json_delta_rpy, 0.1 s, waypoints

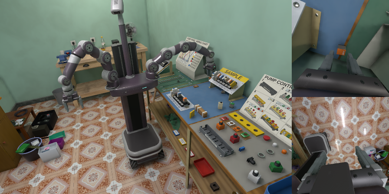R 240 -496 140, 0 0 -100, 0 -100 0, 94. L 128 762 66, 0 16 -99, -99 -16 -2, 42. Base. Camera 1386 -256 776, -83 22 -51, 31 94 -10

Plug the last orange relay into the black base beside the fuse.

{"right": {"position": {"x": 0.0, "y": -0.4, "z": -0.2}}, "left": {"position": {"x": -0.1, "y": -1.5, "z": -23.2}}, "base": {"forward": -0.6, "left": 0.0, "turn_left": 0.0}}
